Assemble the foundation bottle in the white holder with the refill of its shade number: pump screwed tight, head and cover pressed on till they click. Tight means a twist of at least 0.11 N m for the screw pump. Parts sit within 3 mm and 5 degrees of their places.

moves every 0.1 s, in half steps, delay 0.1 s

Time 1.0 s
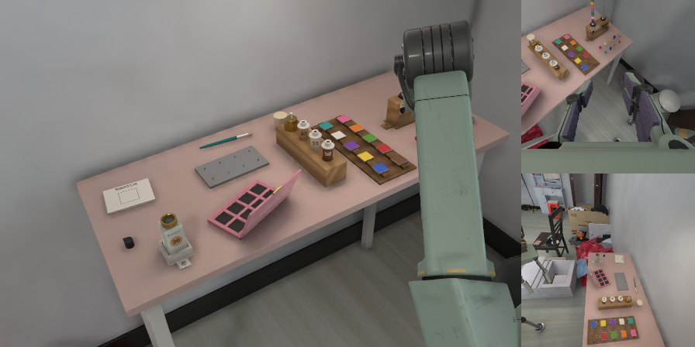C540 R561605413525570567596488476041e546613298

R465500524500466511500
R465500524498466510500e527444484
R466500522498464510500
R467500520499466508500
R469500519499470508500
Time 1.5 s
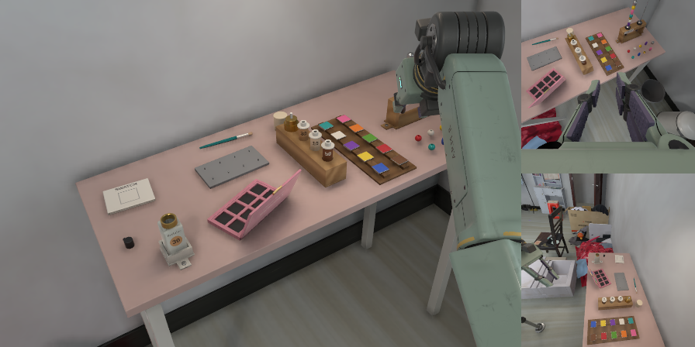C540 R552605419498573569600496507027e552599295

R476500515499478506500
R484500511500484504500
R489500506501488503500
R495500502499492502500
hold
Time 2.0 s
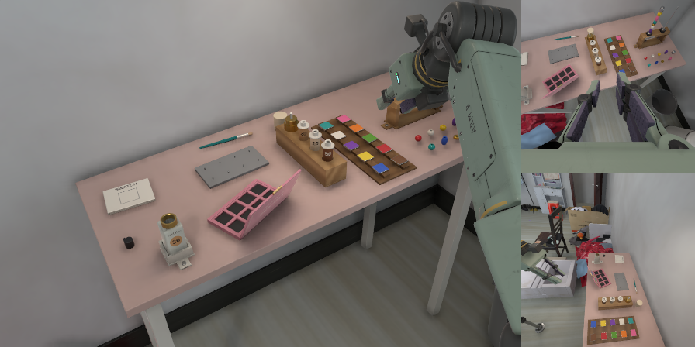C540 R548605422486573567598500521027e555591296

hold
hold
B505500500
B518500500
B535500500
B548500500
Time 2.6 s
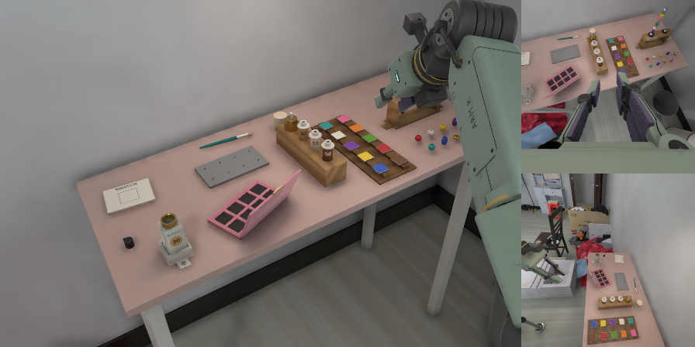C540 R546604425485573567598500521027e552591302

B551500500
R500498500 B548500500
B536500500
B519500500
R502496495502500501500
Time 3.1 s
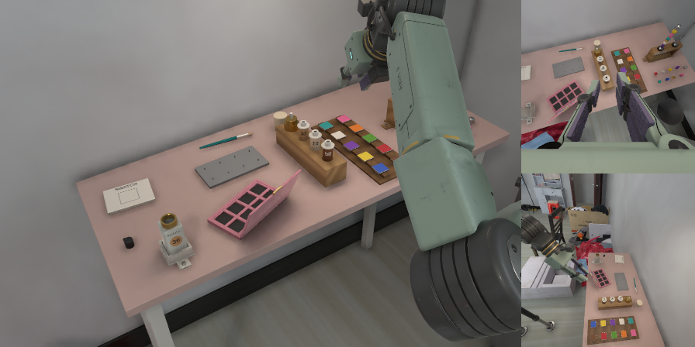C540 R533605446486573567598500521027e541591320

hold
hold
hold
hold
hold
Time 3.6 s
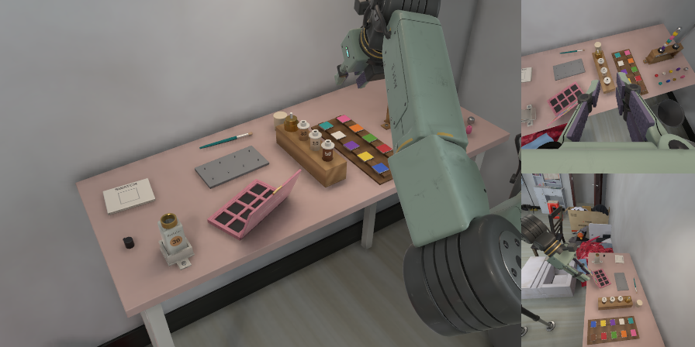C540 R533605445485573567598500521027e541591319

R494510513495498498500
R487520529487494494500
R481534548477490492500e451468575
R474542563472488490500e421488607
R469548569470486489500e413506630
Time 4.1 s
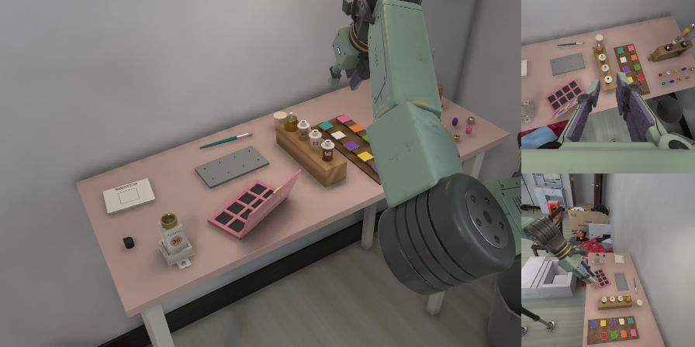C540 R530611454486582556596498527027e532586333

R468552576468486488500e417518642
R469552574466486487500e429526648
R469552574466484489500e452514643
R468552576466484489500e467518643
R470552576467486490500e481516640
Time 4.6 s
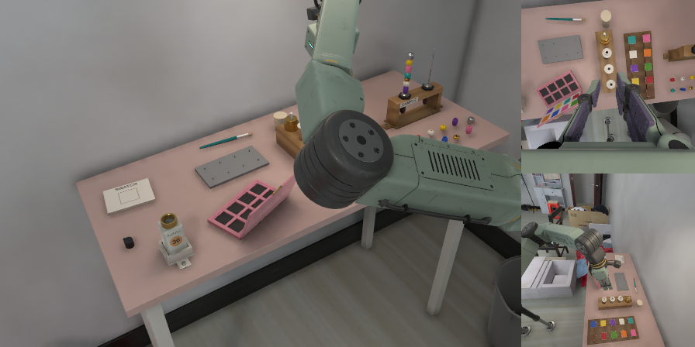C540 R521624473492596527592497540027e516591371

R470554572468486488500
R472554567468486488500
R477562556474488490500
R483570543483492494500e507516573
R489568526492496499500e502516534
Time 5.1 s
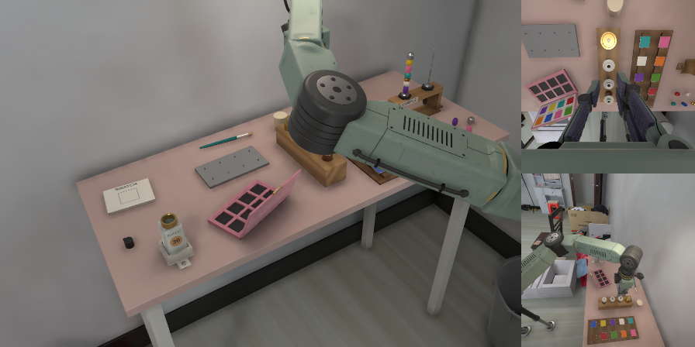C540 R515640489500600501587499549027e517594399

R493554510497498501500
R497536503
R499520502
R500508500
hold
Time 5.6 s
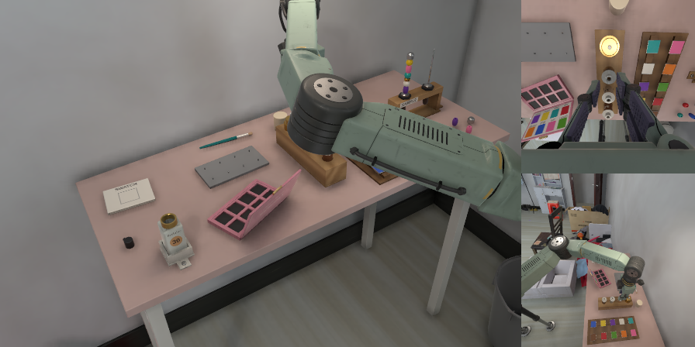C540 R514649491500600500586500550027e516597401

hold
hold
R499512502
R501526503
R501534503
R499530502
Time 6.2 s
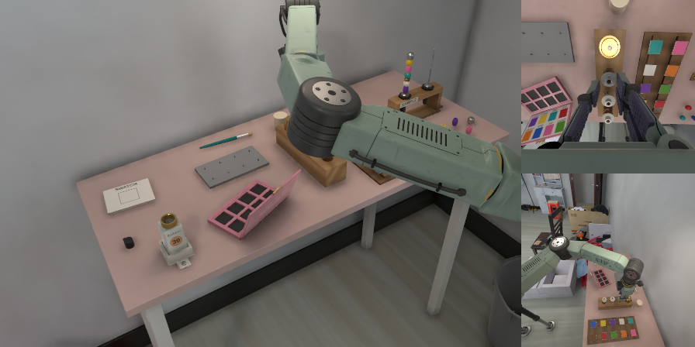C540 R514653491500600500586500550027e515599401

R500520500
R500510500
hold
hold
R500500500500500500473
hold
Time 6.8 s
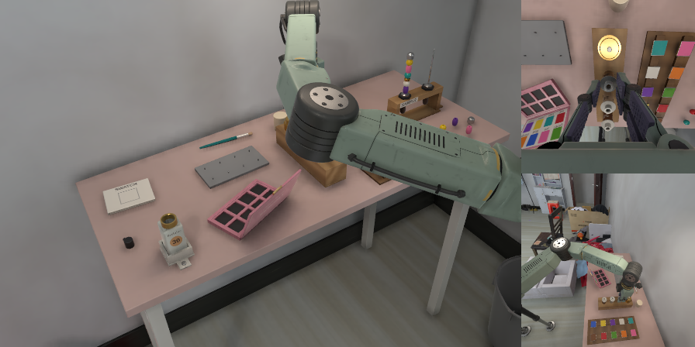C540 R514656491500600500586500550027e515601401

hold
hold
hold
hold
hold
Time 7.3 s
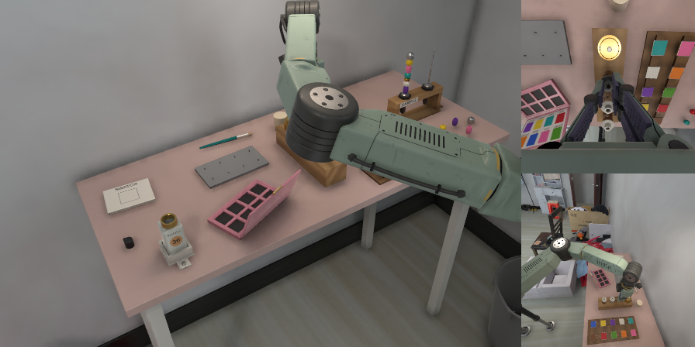C540 R514656491500600500586500550012e515601401

hold
hold
hold
R500480500
R500454500
R500422500
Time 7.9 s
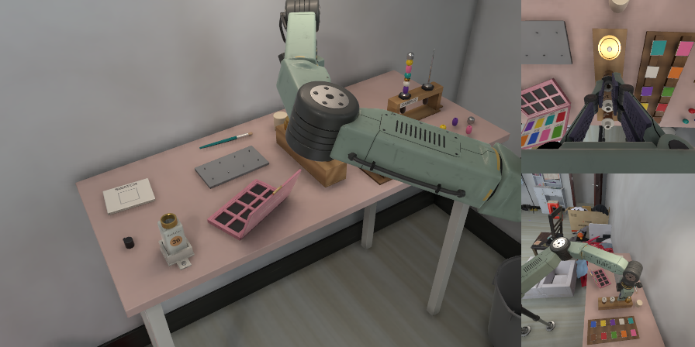C540 R514652491500600500586500550012e516598401

R496406494
R478408475500494500500
R458422453500488500500
R437450430500482500500
R427474419500480500500
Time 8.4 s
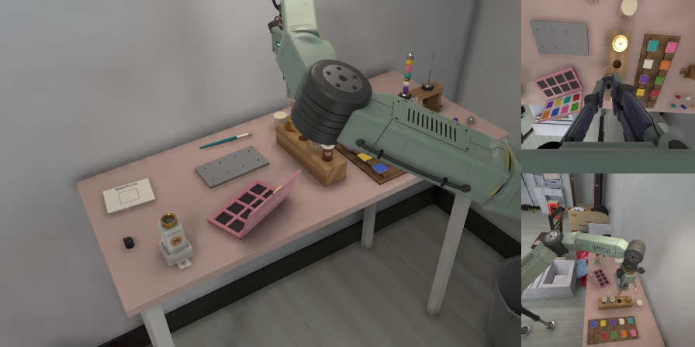C540 R506631482500600500582500557012e518589394

R422486415500478500500
R422488415498478499500
R424488416498478499500
R424488416500478500500
R422486415500478500500
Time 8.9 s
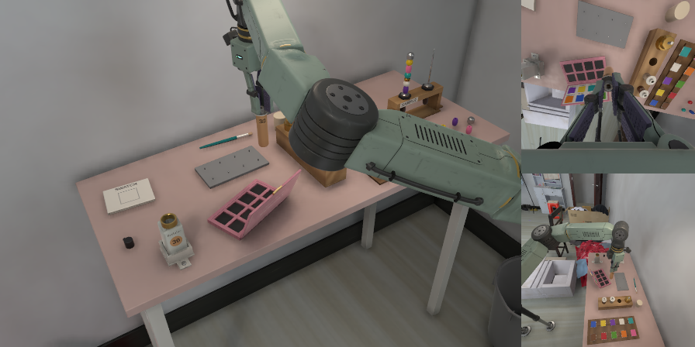C540 R486628460500600501570499572012e517588378

R422486415499478502500
R426488416499478502500
R424488416499478502500
R421488412500478500500
R420488414498478499500
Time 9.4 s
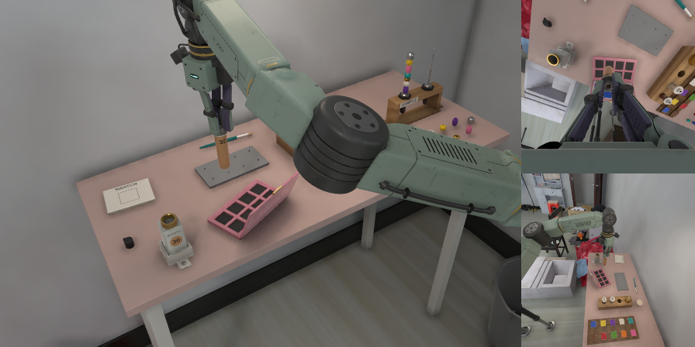C540 R466625438500600501554499584012e518588368

R422488415498478499500
R425488418499478502500
R428492420499478502500
R437500430499480502500
R456522452499488502500
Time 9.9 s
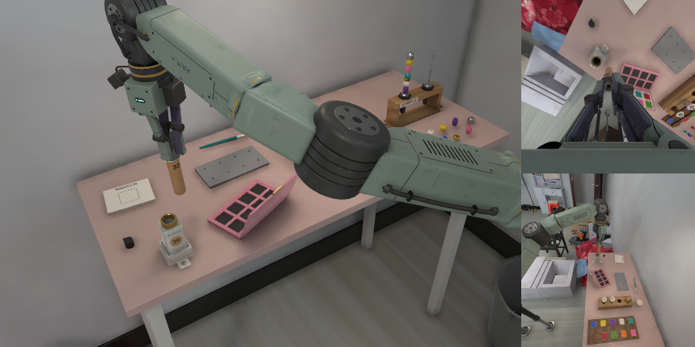C540 R447622417501600501537499593012e517589368

R476538476
R490532493499500502500
R496520498
hold
R502504501
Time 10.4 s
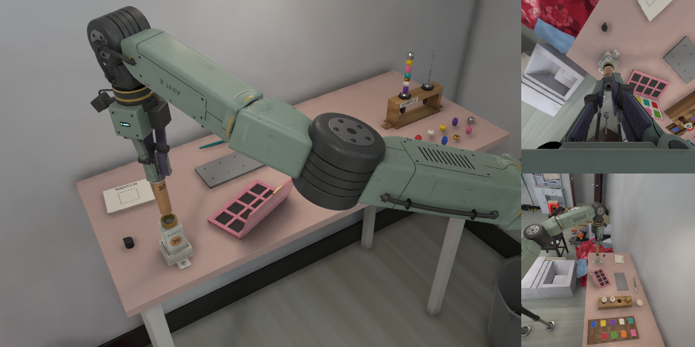C540 R444629414500600500535500594012e516592365

hold
R500500500
hold
hold
R499512502498500499500
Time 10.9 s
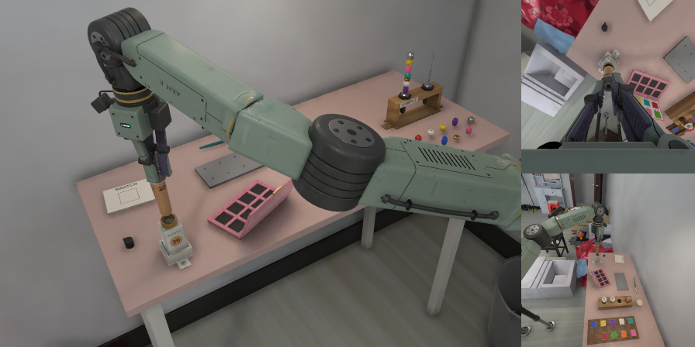C540 R444629414500600500535500594012e516592365

R499524502
R499534502498500499500
R500536500
R500546500
R500558500
